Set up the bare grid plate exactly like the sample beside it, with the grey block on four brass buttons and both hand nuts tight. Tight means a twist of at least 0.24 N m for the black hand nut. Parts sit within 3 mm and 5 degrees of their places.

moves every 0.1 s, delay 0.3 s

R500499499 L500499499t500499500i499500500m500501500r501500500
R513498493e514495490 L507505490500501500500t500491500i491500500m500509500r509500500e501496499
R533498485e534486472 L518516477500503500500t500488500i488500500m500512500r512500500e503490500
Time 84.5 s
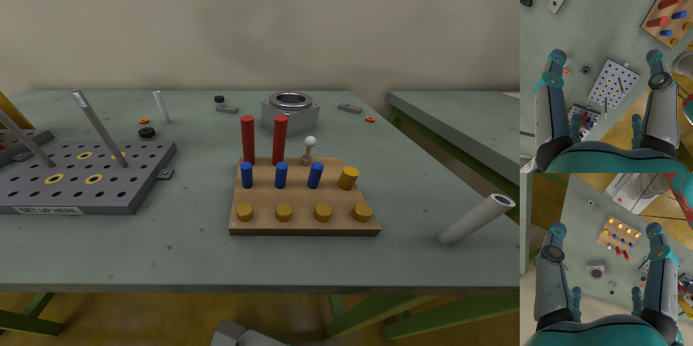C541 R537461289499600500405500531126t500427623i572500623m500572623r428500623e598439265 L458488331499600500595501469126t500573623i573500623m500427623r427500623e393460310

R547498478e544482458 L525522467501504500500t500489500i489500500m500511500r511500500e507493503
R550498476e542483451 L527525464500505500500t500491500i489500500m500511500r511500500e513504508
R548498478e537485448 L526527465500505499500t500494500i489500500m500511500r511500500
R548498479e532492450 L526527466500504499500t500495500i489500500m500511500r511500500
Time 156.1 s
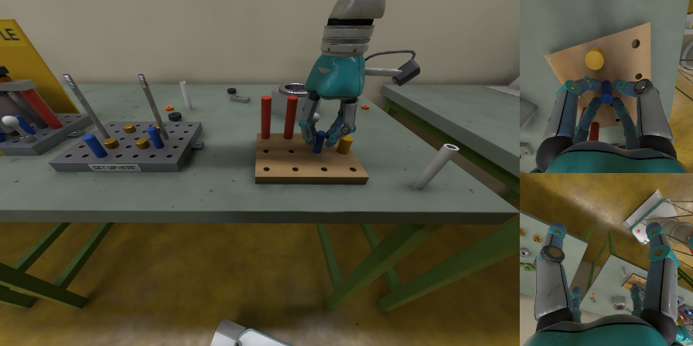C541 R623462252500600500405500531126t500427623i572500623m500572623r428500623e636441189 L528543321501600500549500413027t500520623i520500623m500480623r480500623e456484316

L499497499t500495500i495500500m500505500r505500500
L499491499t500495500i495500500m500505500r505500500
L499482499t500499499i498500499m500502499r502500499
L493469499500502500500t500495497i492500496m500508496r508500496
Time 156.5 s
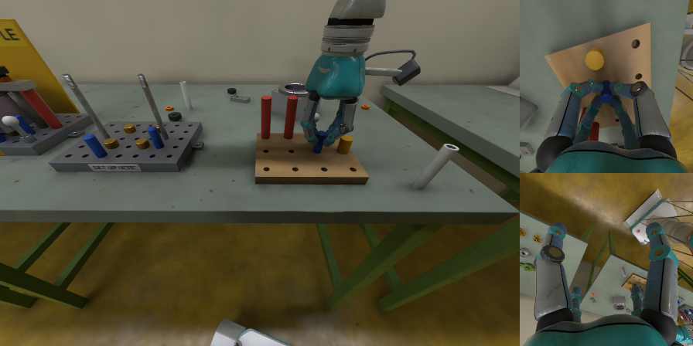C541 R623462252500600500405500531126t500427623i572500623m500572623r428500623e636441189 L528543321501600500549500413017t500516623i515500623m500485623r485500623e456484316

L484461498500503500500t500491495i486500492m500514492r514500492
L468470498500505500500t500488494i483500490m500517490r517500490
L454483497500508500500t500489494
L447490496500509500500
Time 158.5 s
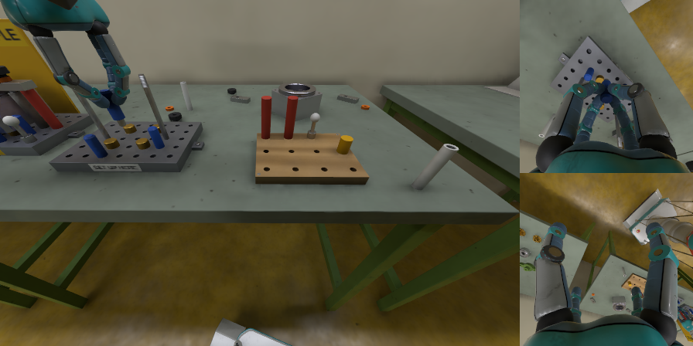C541 R623461252500600500405500531126t500427623i572500623m500572623r428500623e637441189 L443526315500600500500500400011t500512623i512500623m500488623r488500623e374465296

L500500499
L500499499
hold
hold
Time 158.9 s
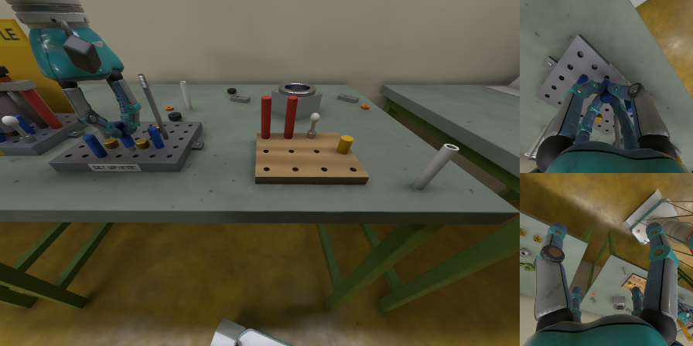C541 R623462252500600500405500531126t500427623i572500623m500572623r428500623e636441189 L442536315500600500499500400011t500512623i512500623m500488623r488500623e374470296

hold
L500501500
L500504499
L500504499
L500501499
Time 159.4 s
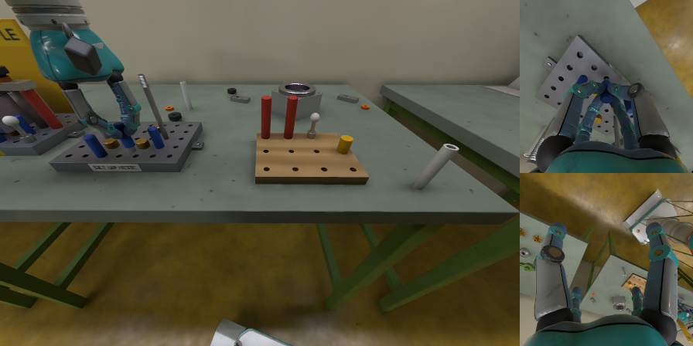C541 R623462252500600500405500531126t500427623i572500623m500572623r428500623e636441189 L442536315500600500499500400011t500512623i512500623m500488623r488500623e374470296

L500500500
L499500500
L499500500
L499500500
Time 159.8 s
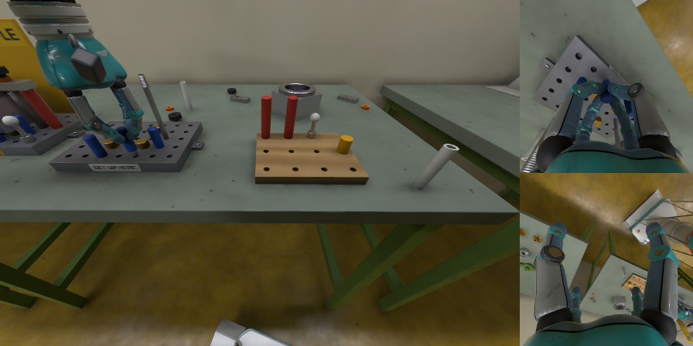C541 R623462252500600500405500531126t500427623i572500623m500572623r428500623e636441189 L442538315500600500499500400011t500512623i512500623m500488623r488500623e374471296

hold
L500499499
L500500499
L500501499
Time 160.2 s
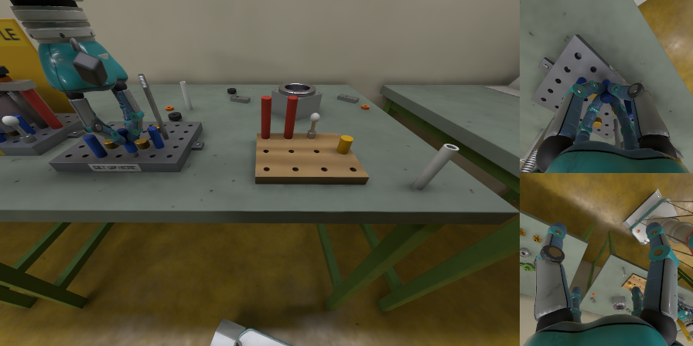C541 R623462252500600500405500531126t500427623i572500623m500572623r428500623e636441189 L442539315500600500499500400011t500512623i512500623m500488623r488500623e374471296

hold
hold
hold
L500502500
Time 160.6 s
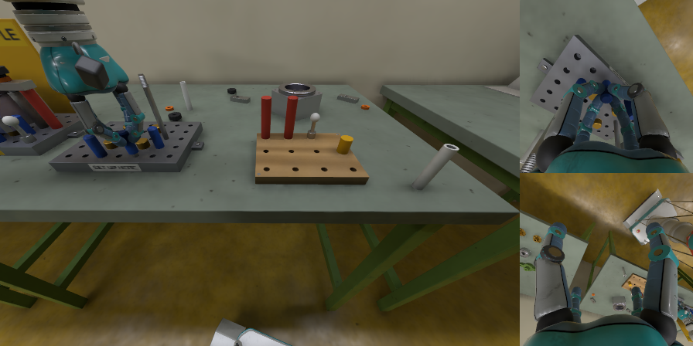C541 R623462252500600500405500531126t500427623i572500623m500572623r428500623e636441189 L442540315500600500499500400011t500512623i512500623m500488623r488500623e374472296

L500506500
L500505499
hold
hold
Lt500495498i492500496m500509496r508500496
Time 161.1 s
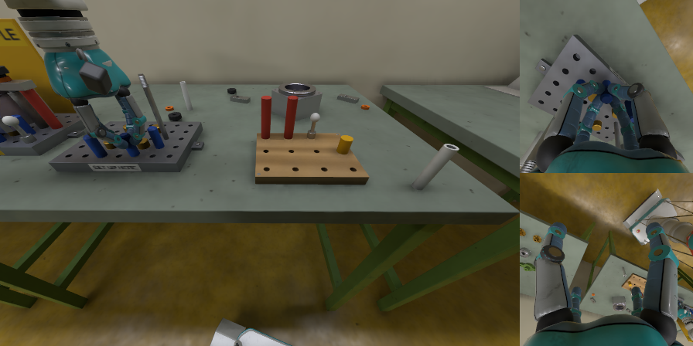C541 R623462252500600500405500531126t500427623i572500623m500572623r428500623e636441189 L442541315500600500499500400011t500512623i512500623m500488623r488500623e374473296

L500498500t500499500i499500500m500501500r501500500
L500497499t500502500i501500500m500499500r499500500
L500497499t500503500i503500500m500497500r497500500
L500496500t500504499i504500499m500496499r496500499
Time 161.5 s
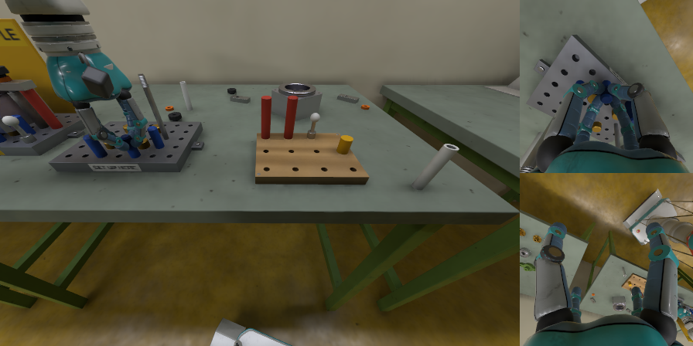C541 R623462252500600500405500531126t500427623i572500623m500572623r428500623e636441189 L442542315500600500499500400012t500512623i512500623m500487623r487500623e374473296

L500491500t500508500i508500500m500492500r492500500
L500476500t500509500i510500500m500490500r490500500
L500461500t500508500
L505452499
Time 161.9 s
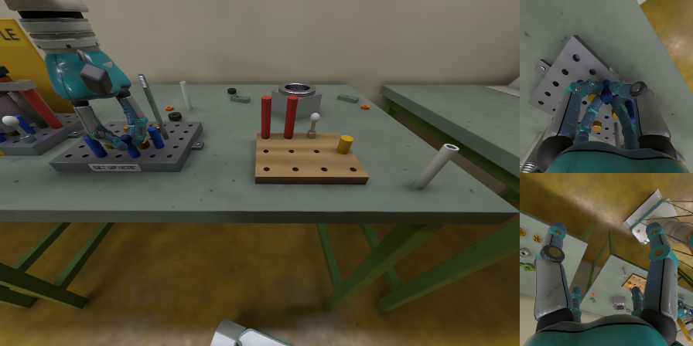C541 R623462252500600500405500531126t500427623i572500623m500572623r428500623e636441189 L442541315500600500499500400017t500515623i515500623m500485623r485500623e374472296

L512453499t500502500
L527468501e523495521
L543486502e535508533
L550498503e545514536
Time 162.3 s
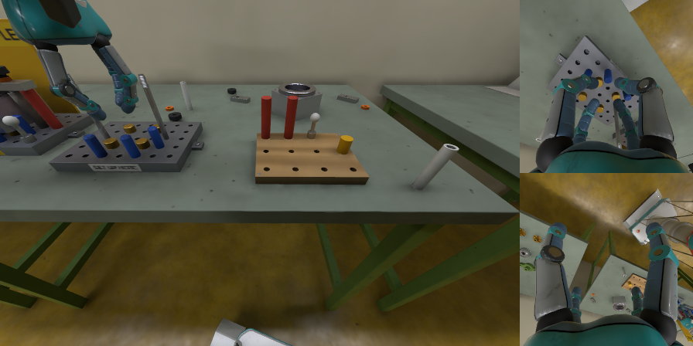C541 R623461252500600500405500531126t500427623i572500623m500572623r428500623e637441189 L443527315500600500499500400036t500524623i524500623m500476623r476500623e374466296

L551504503
L551506502
L551506501
L551506501
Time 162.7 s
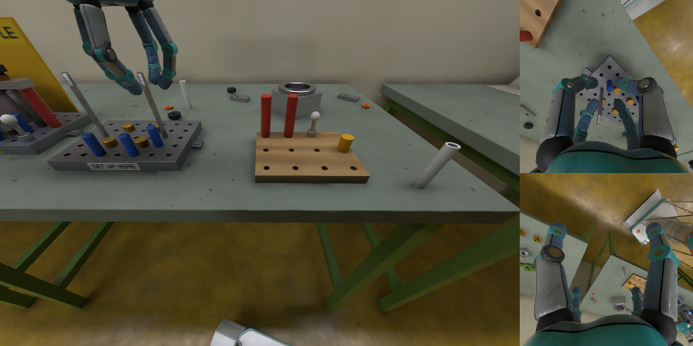C541 R623461252500600500405500531126t500427623i572500623m500572623r428500623e636441189 L462519316500600500499500400037t500525623i525500623m500475623r475500623e388467308

L551506502
L551506502
L551505502
L550505502
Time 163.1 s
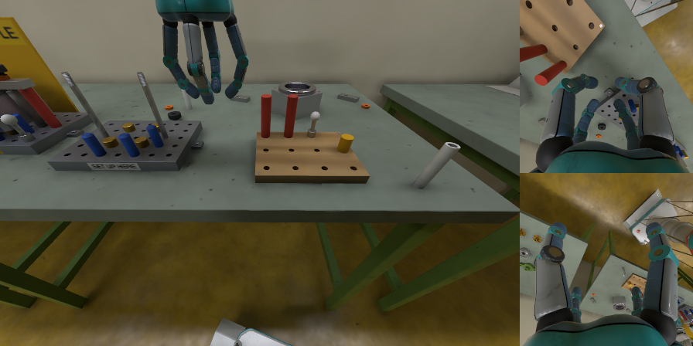C541 R623461252500600500405500531126t500427623i572500623m500572623r428500623e636441189 L485522317500600500499500400037t500525623i525500623m500475623r475500623e410472318

L550506502500501499500
L550506501
L551505501
L551506502
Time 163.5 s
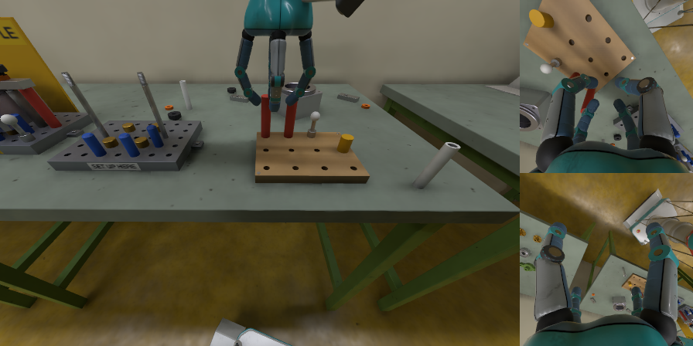C541 R623461252500600500405500531126t500427623i572500623m500572623r428500623e636441189 L508526319500600500499500400037t500525623i525500623m500475623r475500623e433475321

L548508502500500500500
L539517501
L527528500
L514530500
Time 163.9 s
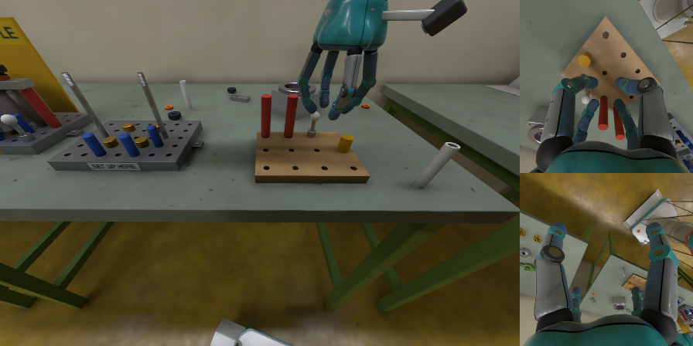C541 R623461252500600500405500531126t500427623i572500623m500572623r428500623e636441189 L530529320500600500498500400037t500525623i525500623m500475623r475500623e455476317

L504524500
L499514500
L499505500
L500501499
